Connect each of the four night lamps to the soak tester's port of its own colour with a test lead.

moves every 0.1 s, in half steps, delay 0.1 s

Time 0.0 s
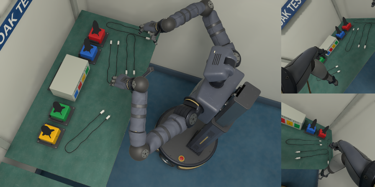C566 R530830483500600500422500562096t515488623i521606624m504606625r487607622l472604602e610802517 L498819397500600500578500438096t515512623i521394624m504394625r487393622l472396602e517815314

hold
R500496500 L500496500
R500488500e500488500 L500488500e500488500
R500474500e500474500 L502474501e500474500
R502462501e500464500 L502464501e500464500
R503454499e501458498 L502454501e499458502
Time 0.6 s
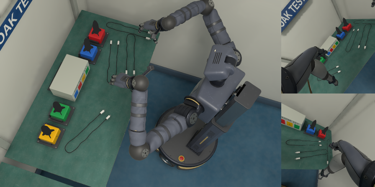C566 R530827483500600500422500562096t515488623i521606624m504606625r487607622l472604602e610799517 L498816397500600500578500438096t515512623i521394624m504394625r487393622l472396602e517812314

R500452500e499458497 L500450500e498456504
R500458500e498460499 L500456500e499460502
R500462500e500460500 L500462500e501462498
R500462500e500460500 L501462498e501462498
R500458500e500460500 L501460498e500460500
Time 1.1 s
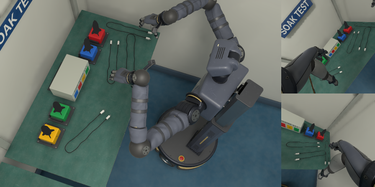C566 R530814483500600500422500562096t515488623i521606624m504606625r487607622l472604602e610788517 L498803397500600500578500438096t515512623i521394624m504394625r487393622l472396602e517800315

R500458500e500460500 L500460500e500460500
R500464500e500462500 L500462500e500460500
R502464501e500462500 L500462500e500462500
R502462501e500462500 L500462500e500462500
R501462498e500462500 L500464500e500462500
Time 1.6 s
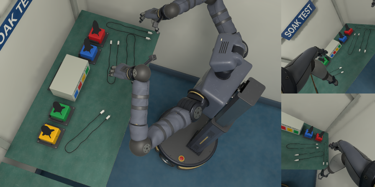C566 R530803483500600500422500562096t515488623i521606624m504606625r487607622l472604602e610777517 L498792397500600500578500438096t515512623i521394624m504394625r487393622l472396602e517789315

R501462498e500462500 L502462501e500462500
R500462500e500462500 L502462501e500462500
R500462500e500462500 L500462500e500462500
R500466500e499464502 L500466500e501464498
R500474500e500468504 L500474500e502468496
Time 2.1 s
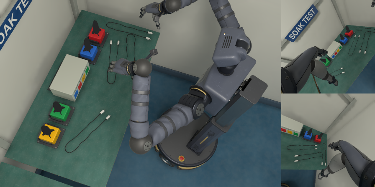C566 R530792483500600500422500562096t515488623i521606624m504606625r487607622l472604602e610766517 L498781397500600500578500438096t515512623i521394624m504394625r487393622l472396602e517778315

Re501480503 L500488500
hold
hold
hold
R502496501
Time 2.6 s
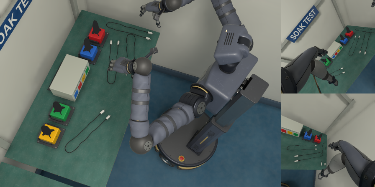C566 R530790482500600500422500562096t515488623i521606624m504606625r487607622l472604602e610762517 L498779397500600500578500438096t515512623i521394624m504394625r487393622l472396602e518774314

hold
B500500503
R500500500 B502500510
B504500520
R496500498 B505500530
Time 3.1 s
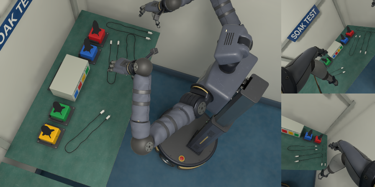C566 R529790482500600500421500561096t515488623i521606624m504606625r487607622l472604602e609762517 L499779396500600500579500439096t515512623i521394624m504394625r487393622l472396602e518774313

L497500497 B506500540
B508500548
B509500555
R499500497 B510501562
B511501568
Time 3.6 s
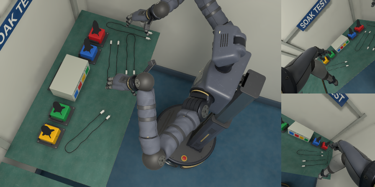C566 R514790467500600500412500548096t515488623i521606624m504606625r487607622l472604602e587761515 L497779377500600500588500452096t515512623i521394624m504394625r487393622l472396602e530774299

L501500498 B512501572
B512501575
B513501577
B513501578
B513501578
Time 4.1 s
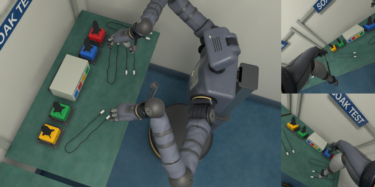C566 R491790432500600500402500519096t515488623i521606624m504606625r487607622l472604602e550762502 L504779341500600500598500481096t515512623i521394624m504394625r487393622l472396602e556774279

B512501576
L501500498 B512501573
B512501569
B511501564
B509501557
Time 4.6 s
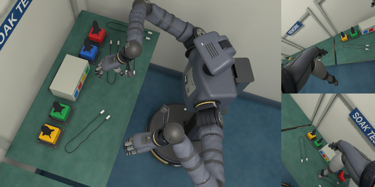C566 R482790395500600500400500490096t515488623i521606624m504606625r487607622l472604602e517761478 L519779312500600500600500510096t515512623i521394624m504394625r487393622l472396602e588775267

B508501549
L500498504 B507501541
B505501533
R498500504 B504500523
B502500513
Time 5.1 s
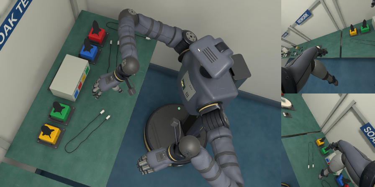C566 R481790373500600500403500474096t515488623i521606624m504606625r487607622l472604602e501761459 L531779297500600500597500526096t515512623i521394624m504394625r487393622l472396602e608774264

R500498504 L498498504
hold
hold
hold
hold
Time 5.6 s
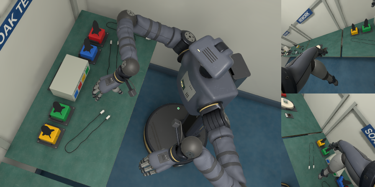C566 R481790372500600500404500472096t515488623i521606624m504606625r487607622l472604602e499761457 L532778297500600500596500527096t515512623i521394624m504394625r487393622l472396602e611774264

hold
Rm500497500
Ri498500500m500480498r500487501l500497502
Ri496500500m501453483r500460494l502476507
Ri495500500m502444459r502439468l506444494
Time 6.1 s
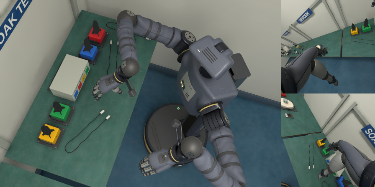C566 R481790372500600500404500472096t515488623i520606624m504593624r487598622l472602604e499761457 L532779297500600500596500527096t515512623i521394624m504394625r487393622l472396602e611774264

Rm502461454r503450451l507439465
Ri498500500m501485468r502476457l504463454
Rr501495478l501491465
Rm500500496l500500488
Rr500500495l501501495
